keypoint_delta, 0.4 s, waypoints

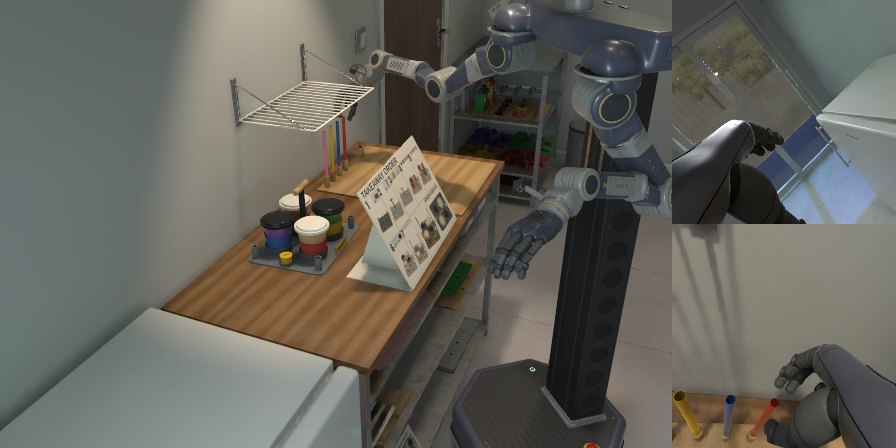R -8 793 2236, -22 95 -21, -69 0 73, 36, tips 15 22 124, 24 72 125, 6 75 125, -10 41 66, -21 39 60. L 303 722 1091, -36 87 -34, 63 50 59, 96, tips 15 12 123, 21 -106 124, 4 -106 125, -13 -107 122, -28 -104 102. Base. Camera 1009, -2 48 88, 100 5 0

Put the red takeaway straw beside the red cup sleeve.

R497517497491500509508500491t501505499i500496500m500494499r500499499l499500500 L500500500500500501500500500 B500500500
